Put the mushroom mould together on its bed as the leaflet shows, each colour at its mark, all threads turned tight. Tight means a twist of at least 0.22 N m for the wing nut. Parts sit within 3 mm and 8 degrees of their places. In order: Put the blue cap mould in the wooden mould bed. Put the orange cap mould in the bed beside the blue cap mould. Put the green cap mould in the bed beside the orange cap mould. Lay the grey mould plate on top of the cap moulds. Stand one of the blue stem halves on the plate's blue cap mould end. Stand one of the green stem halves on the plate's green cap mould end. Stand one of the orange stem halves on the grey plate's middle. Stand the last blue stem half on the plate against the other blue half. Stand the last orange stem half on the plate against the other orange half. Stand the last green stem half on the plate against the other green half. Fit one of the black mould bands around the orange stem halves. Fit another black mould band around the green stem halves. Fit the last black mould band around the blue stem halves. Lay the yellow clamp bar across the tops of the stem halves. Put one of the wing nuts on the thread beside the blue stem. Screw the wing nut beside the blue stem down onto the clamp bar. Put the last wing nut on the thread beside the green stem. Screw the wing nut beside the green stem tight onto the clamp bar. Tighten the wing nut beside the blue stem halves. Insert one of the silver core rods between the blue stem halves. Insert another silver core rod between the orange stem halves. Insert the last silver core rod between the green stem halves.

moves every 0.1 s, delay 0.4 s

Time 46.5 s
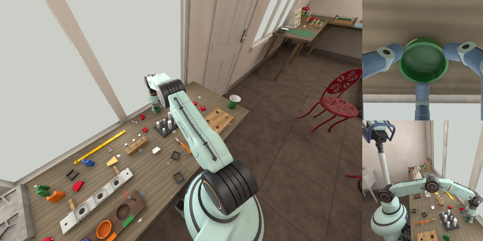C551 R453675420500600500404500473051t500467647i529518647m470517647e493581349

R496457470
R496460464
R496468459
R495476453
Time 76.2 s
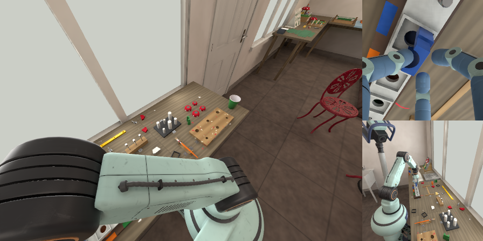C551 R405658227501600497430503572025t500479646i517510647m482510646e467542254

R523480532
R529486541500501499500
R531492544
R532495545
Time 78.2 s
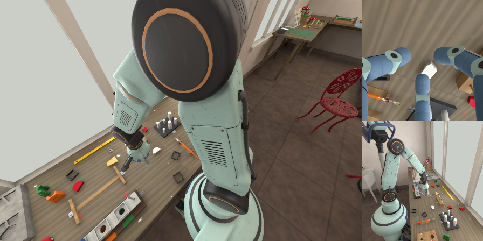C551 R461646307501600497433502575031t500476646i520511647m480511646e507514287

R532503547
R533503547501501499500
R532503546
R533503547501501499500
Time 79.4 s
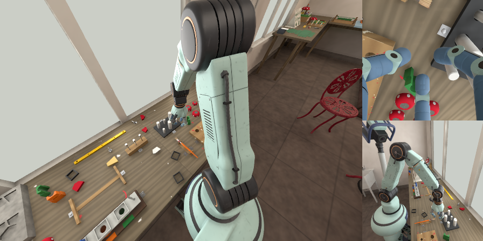C551 R500650364499600498436501577031t500476646i520511647m480511646e518520312

R516502524
R508501512
hold
R500499500
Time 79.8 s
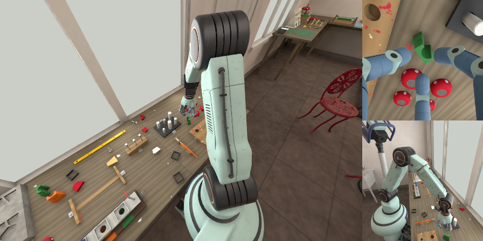C551 R515651386500600499437500578031t500476646i520511647m480511646e523526324

hold
R500502500
R500509500
R500516500
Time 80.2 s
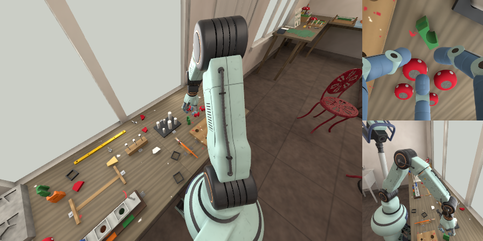C551 R518651390500600500437500578031t500476646i520511647m480511646e525529328

R499523501500499500500
R500525501500498500500
R500523500
R500519500
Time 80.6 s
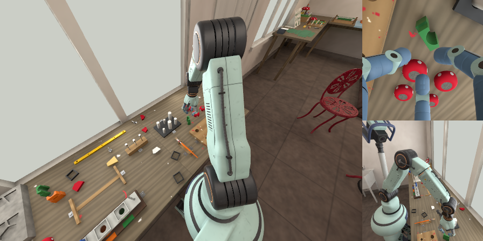C551 R518654390500600500437500578031t500476646i520511647m480511646e525529328

R500517500
R500515500
R500509500
hold
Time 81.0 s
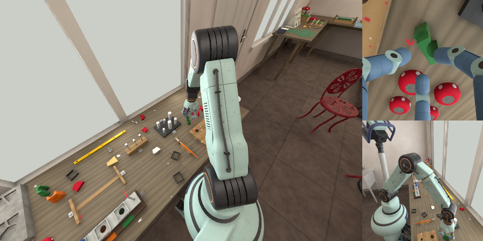C551 R518664391500600500436500577031t500476646i520511647m480511646e524534334

hold
Rt500508500i492495500m509495500
Rt500512500i491495501m510494500
Ri491495501m509495500
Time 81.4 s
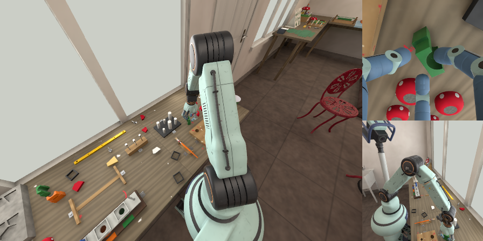C551 R518669391500600500436500577031t500476646i520511647m480511646e523538337

Rt500505500i492496499
Ri494497499
Ri494497498
Rt500501500i491495497m502500500
Rt500502500i489494495
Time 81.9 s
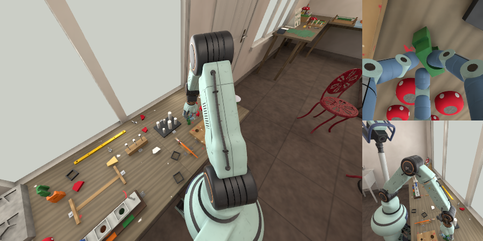C551 R518669391500600500436500577010t500487646i512507648m489506647e523538337

Rt500503500i488493494m504500499
Rt500504499i487492492m506501498
Rt500505499i486492491m507502498
Rt500505498i486491490m508503497
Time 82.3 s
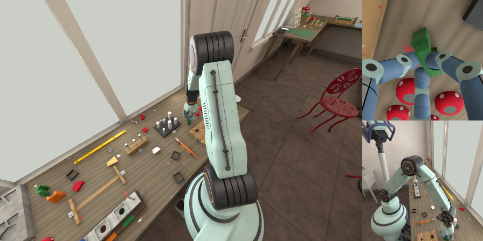C551 R518669391500600500436500577008t500487647i509505648m488505647e523537337

R500499500
R500490499500499500500
R498479496500498500500
R492466488500494500500
R486458478500489500500
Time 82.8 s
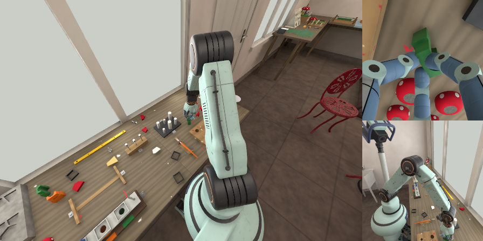C551 R518669391500600500436500577006t500489648i508505648m489506647e523537337

R480455469500485500500
R476457464499483500500
R472469457499479500500
R468482451499476500500
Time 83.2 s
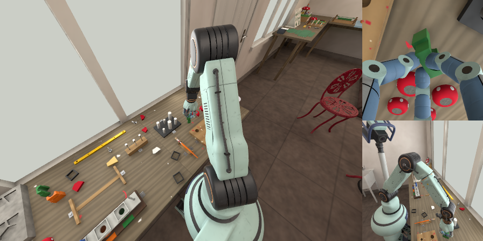C551 R517660388500600500433500574006t500489647i508505647m489506647e523532331

R466490447499474500500
R466493447499474500500
R465494447499474500500
R465494447499474501500
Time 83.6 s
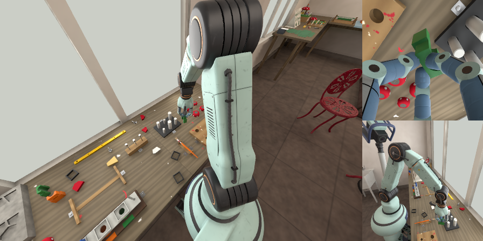C551 R507643373500600501416500554006t500489647i508505647m489506647e522519312

R464495447499474501500
R463495447499474500500
R462494449499474500500
R461494450499474501500
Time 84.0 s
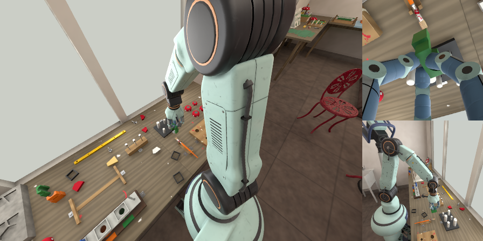C551 R493639349501600501402501518006t500489647i508505647m489506647e520513296

R462494448498474501500
R464494446498474500500
R466494445499475501500
R468494444499474501500
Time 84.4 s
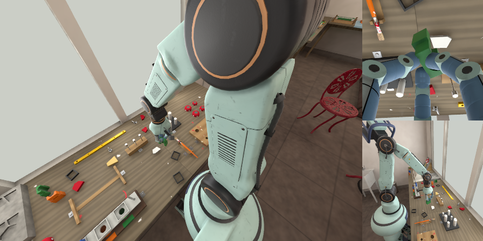C551 R478636327501600501402501479006t500489647i508505647m489506647e521510286

R469494444499474500500
R467495444499474500500
R465495444498474501500
R465497445498474501500
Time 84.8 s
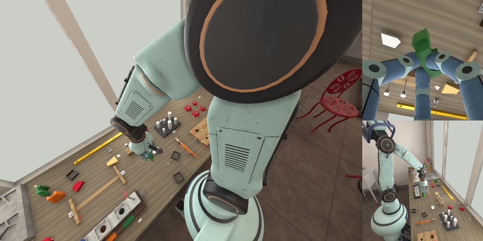C551 R463634303501600501417501444006t500489647i508505647m489506647e520510281

R468510450499476500500
R472526457499479500500
R476540465499483500500
R482545475499488501500
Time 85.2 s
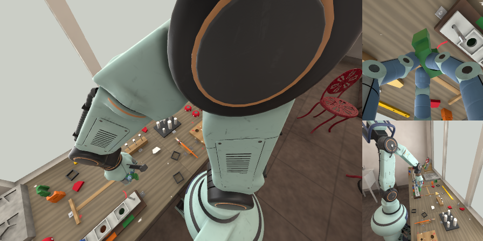C551 R450631280501600501445501416006t500489647i508505647m489506647e514511278

R489539484499493501500
R494528491499496501500
R498515497
hold
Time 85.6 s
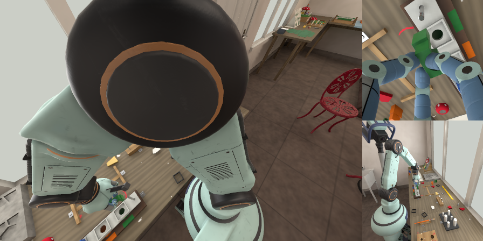C551 R438640261501600501474501404006t500489647i508505647m489506647e498516273

R500500500
hold
hold
hold
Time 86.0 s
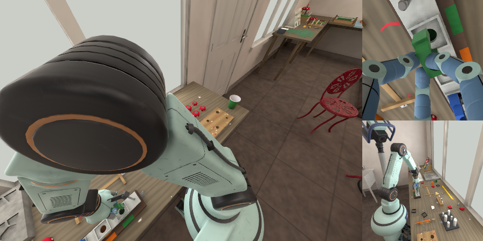C551 R435653256500600500481500402006t500489647i508505647m489506647e488522270

R500501500
R500504501500501499500
R499506501501502499500
R499506501
R499505501
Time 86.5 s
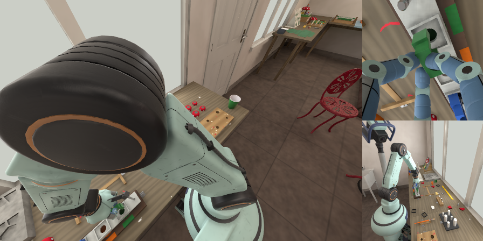C551 R435653256500600500481500402006t500489647i508505647m489506647e488522270

R500505501
R499505501
R499506501500501500500
R499506501
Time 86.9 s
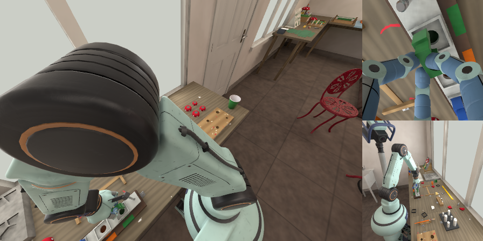C551 R435655257501600501479501402006t500489647i508505647m489506647e486523269

hold
hold
hold
Rt500500499i499499499m501500500
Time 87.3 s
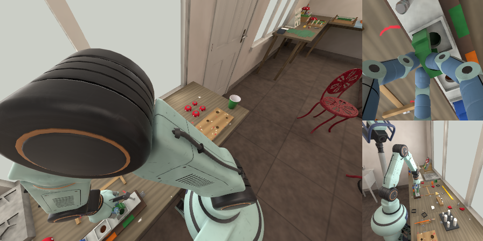C551 R435658257501600501479501402006t500489647i508505647m489506647e484525269

Rt500500499i499500500m501500500
Rt500499500i501500500m499501500
Rt500497500i502501499m497502499
Rt500495500i505503499m495503500
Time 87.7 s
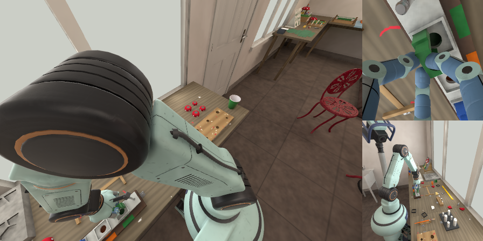C551 R434658257501600501479501402006t500489647i508505648m489506647e483525269

Rt500490500i510505499m491506500
Rt500493500i507504499m494504500
Rt500497500m498502500
Ri501500500
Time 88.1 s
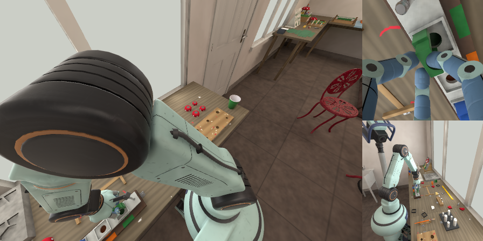C551 R434658257501600501479501402011t500486647i511507648m487507646e483525269

R499500501m501499500
hold
hold
R500498500t500499500m499500500
R500490499t500497500i502501500m498502500
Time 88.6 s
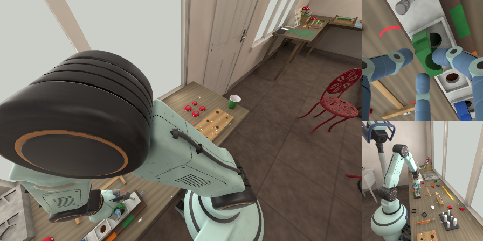C551 R434658257501600501479501402026t500479647i518511646m482511647e483525269

R497481495
R489475484
R480473473i501501500m499500500
R475473467
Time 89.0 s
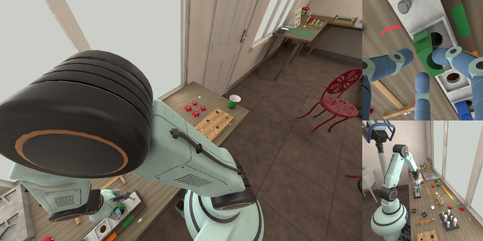C551 R434658257501600501479501402026t500479647i518510647m482510647e483525270

R476475467500501500500
R481481474
R487487481
R493494491
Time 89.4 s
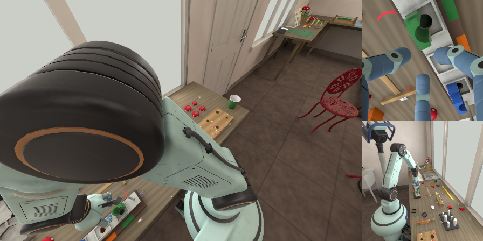C551 R430648251501600501479501402031t500476647i520511647m480512647e487523267

R498498497
R500500500
hold
hold
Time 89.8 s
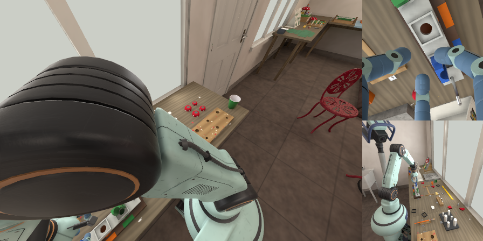C551 R421639239501600502478502403031t500476647i520512647m480511647e486524263

B500501500
B500504500
B499506500
B499508500
B499511500
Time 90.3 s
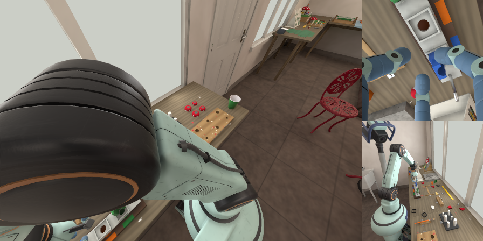C551 R421639238501600501478501403031t500476647i520512647m480511647e485524262

B498514500
B498516500
B498518500
B498520501
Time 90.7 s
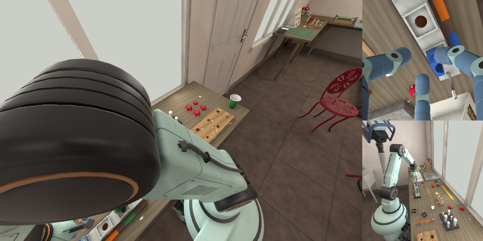C551 R421639238501600501478501403031t500476647i520512647m480511647e486524263

B498522501
B497524500
B497526500
B497528500
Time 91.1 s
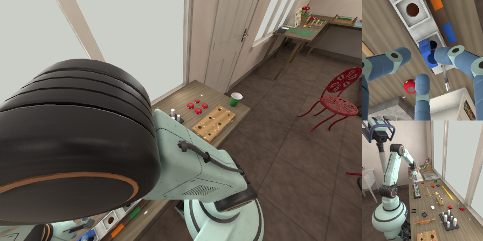C551 R421639238501600501478501403031t500476647i520512647m480511647e486524263

B497530501
B496531501
B496532500
B496534500
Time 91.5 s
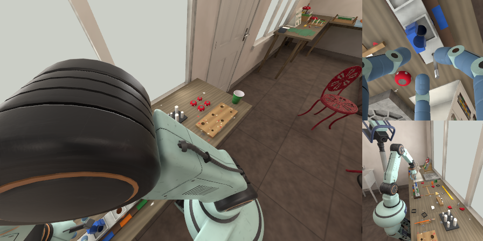C551 R421639238501600501478501403031t500476647i520512647m480511647e486524264

B496536500
B496536501
B496537501
B496538500
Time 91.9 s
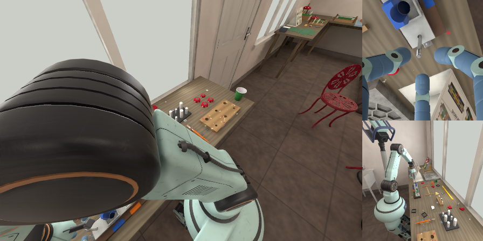C551 R421639238501600501478501403031t500476647i520512647m480511647e486524264

B496539500
B495539501
B495539501
B496540500
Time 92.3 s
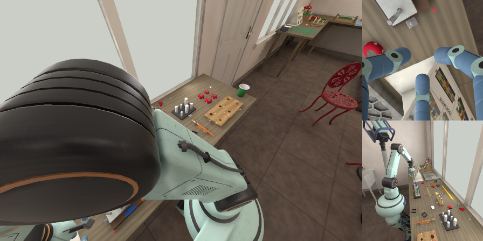C551 R421639238501600501478501403031t500476647i520512647m480511647e487524264

B496541500
B495540501
B495540501
B496539500
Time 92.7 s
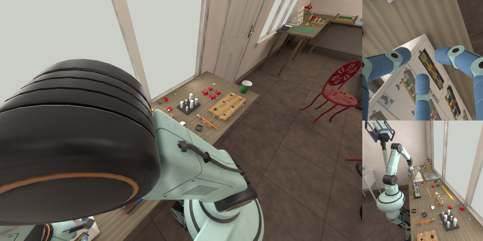C551 R421639238501600501478501403031t500476647i520512647m480511647e487524264

B496539500
B496538501
B496538501
B496537500
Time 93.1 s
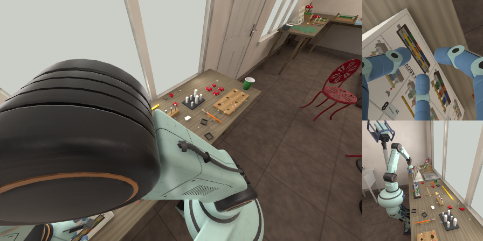C551 R421639238501600501478501403031t500476647i520512647m480511647e487524264

B496535500
B496534501
B496533501
B496531500
